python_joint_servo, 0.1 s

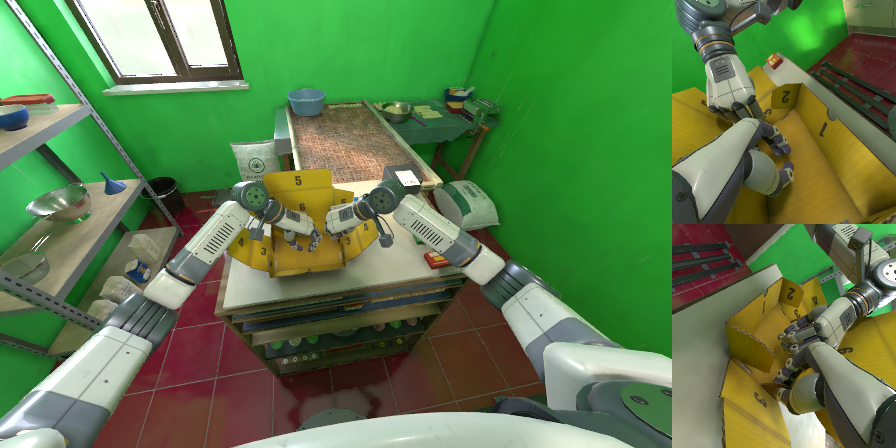R joints 45 33 -46 97 68 -66 -54, 578 -86 55, 38 1 -93, -1 100 0, 0, tips 13 39 123, 23 51 125, 6 51 124, -10 42 56, -22 41 51. L joints 49 18 -45 82 73 -83 -47, 554 23 43, 0 0 -100, 1 100 0, 15, tips 17 -38 119, 23 -66 123, 6 -71 123, -10 -40 63, -21 -40 56. Torso joints 719. Base. Head -9 46. Camera 129 -12 572, 69 -10 -72, -15 -99 0
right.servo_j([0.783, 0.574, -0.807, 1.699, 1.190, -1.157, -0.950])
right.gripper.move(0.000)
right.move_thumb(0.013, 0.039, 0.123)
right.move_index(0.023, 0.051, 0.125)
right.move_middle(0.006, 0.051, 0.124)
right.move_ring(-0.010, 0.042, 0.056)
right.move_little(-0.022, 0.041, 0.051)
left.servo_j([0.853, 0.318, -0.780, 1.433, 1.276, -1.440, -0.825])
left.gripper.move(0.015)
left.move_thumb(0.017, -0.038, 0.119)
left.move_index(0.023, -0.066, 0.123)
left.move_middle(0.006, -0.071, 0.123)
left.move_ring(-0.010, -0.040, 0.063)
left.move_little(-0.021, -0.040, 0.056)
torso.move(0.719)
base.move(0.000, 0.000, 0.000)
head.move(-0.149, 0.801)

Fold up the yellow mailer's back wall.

right.servo_j([0.782, 0.569, -0.810, 1.680, 1.193, -1.156, -0.959])
right.move_thumb(0.019, 0.059, 0.115)
right.move_index(0.021, 0.041, 0.121)
right.move_middle(0.005, 0.043, 0.120)
right.move_ring(-0.010, 0.043, 0.056)
right.move_little(-0.021, 0.041, 0.052)
left.servo_j([0.872, 0.338, -0.751, 1.476, 1.304, -1.471, -0.789])
left.gripper.move(0.000)
left.move_thumb(0.017, -0.040, 0.120)
left.move_index(0.023, -0.061, 0.123)
left.move_middle(0.006, -0.066, 0.123)
left.move_little(-0.021, -0.040, 0.057)
head.move(-0.146, 0.801)
